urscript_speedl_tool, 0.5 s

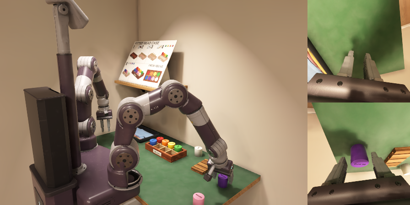R 303 566 895, 30 85 43, -81 -1 58, 62. L -305 511 1354, 4 100 0, -99 4 -16, 27. Base. Camera 613, 0 24 97, 100 0 0

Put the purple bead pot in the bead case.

speedl(in_tool([-0.005, 0.001, 0.006, 0.00, 0.00, 0.00]), a=5) # right
rq_move(96) # right
speedl(in_tool([0.000, 0.000, 0.000, 0.00, 0.00, 0.00]), a=5) # left
rq_move(181) # left
set_base([0.000, 0.000, 0.000])
